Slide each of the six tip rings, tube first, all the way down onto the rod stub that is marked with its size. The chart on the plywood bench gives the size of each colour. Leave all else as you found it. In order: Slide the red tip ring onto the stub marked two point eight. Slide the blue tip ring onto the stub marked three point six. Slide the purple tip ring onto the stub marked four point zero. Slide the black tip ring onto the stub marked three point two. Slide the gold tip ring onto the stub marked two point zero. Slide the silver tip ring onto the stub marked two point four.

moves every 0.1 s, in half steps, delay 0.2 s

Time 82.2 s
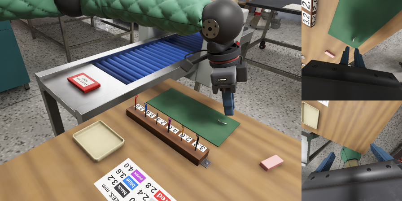C536 R432537288500600500491500400110e374502179 L553578350531594487538500592016e435529436

L496504500
R498496504
R498496504
hold
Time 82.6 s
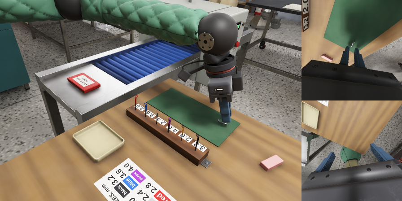C536 R432537288500600500491500400110e374502178 L553582351532594487538500593016e435531437

L498496502
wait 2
L496502502500504500500
L496506502500508500500
L496510502
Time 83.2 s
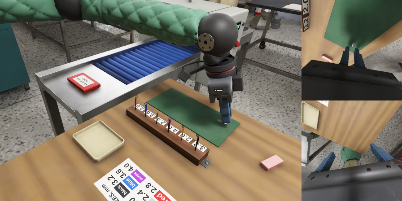C536 R432537288500600500491500400110e374502179 L553582351532594487538500593016e435532437

L498508502500504500500
L498508502500504500500
L496504502
L496502502
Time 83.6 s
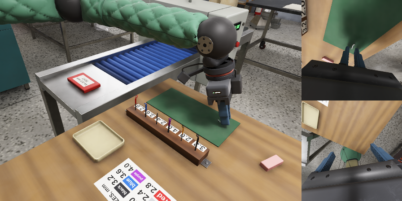C536 R432537288500600500491500400110e374502179 L553585351531594486542500591016e435533437

L498500502
L498498502500500500484
hold
hold
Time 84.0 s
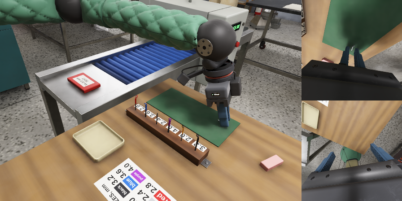C536 R432537288500600500491500400110e374502179 L553586351531594486543500590016e435534437

hold
hold
hold
hold
hold
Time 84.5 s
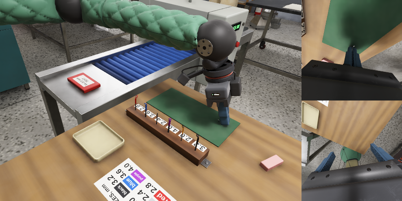C536 R432537288500600500491500400110e374502179 L553586351531594486543500590002e435534437

L498482502
L498462502e505486478
L496428500500502502500
L490404499502508506500
L476398495511530517500
L460412492522556531500
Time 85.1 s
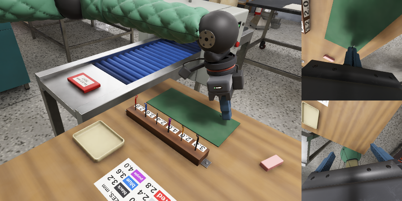C536 R432537288500600500491500400110e374502179 L553579351530594486543500590002e435530437

L445444487534574538500e518464383
L435474485544584540500e515472373
R498498500 L431494488552588533500e512474383
L431502490558588527500
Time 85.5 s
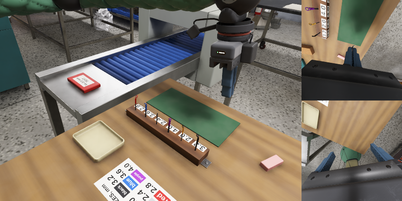C536 R432537288500600500491500400110e374502179 L546562349509599492571499571002e437520425

L434500494559586517500
L434500496561584509500
R498496506 L434502498560584499500e494462492
L436502497558582491500e490454509
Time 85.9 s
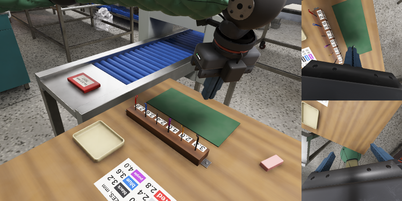C536 R432537288500600500491500400110e374502179 L533562346496595529599499517002e437514412

L438502497557584483500e485448523
L442504499551582475500e484452533
R498496502 L444508499544578470500e482456539
L448510499538574466500e480460543
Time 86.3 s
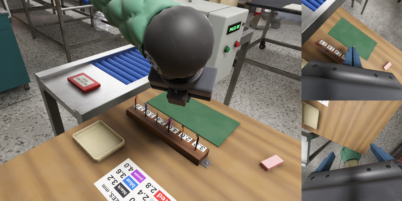C536 R432537288500600500491500400110e374502179 L520563345530575560590499457002e434502417

L456514498526562469500e486476535
L466518500519550473500e490486531
L474522499513538479500e497502520
L482522499507526486500e503512510
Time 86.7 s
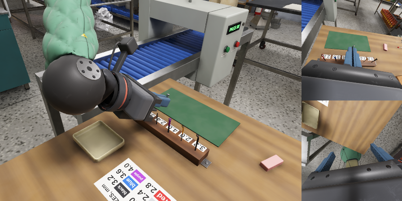C536 R432537288500600500491500400110e374502179 L510565344573546550557500418002e429492427

L490518501504512492500
L496512502
hold
hold
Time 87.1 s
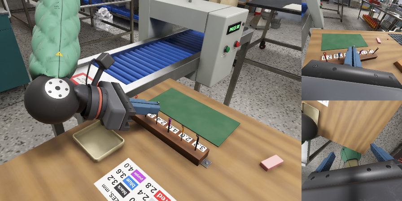C536 R432537288500600500491500400110e374502179 L507570344586534537539500408002e428491431

hold
L498500502
L496502500
R498498502 L496504500
